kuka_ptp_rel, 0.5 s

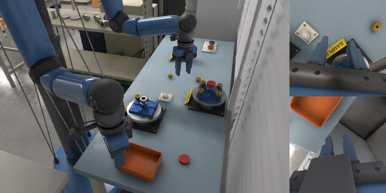R joints 22 5 104 0 -108 -69, 432 -359 133, 0 0 -100, 73 -68 0, 24. L joints -4 9 94 0 -103 -46, 489 185 107, 0 -1 -100, 77 64 0, 42. Torso joints 805. Base. Camera 654 -668 643, -31 72 -62, 93 36 -4

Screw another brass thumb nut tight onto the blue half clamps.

R: PTP_REL {A1 0.05, A2 -0.04, A3 0.06, A4 0.02, A5 -0.01, A6 -0.04}
L: PTP_REL {A1 10.35, A2 8.81, A3 -18.20, A4 0.00, A5 9.47, A6 41.18}
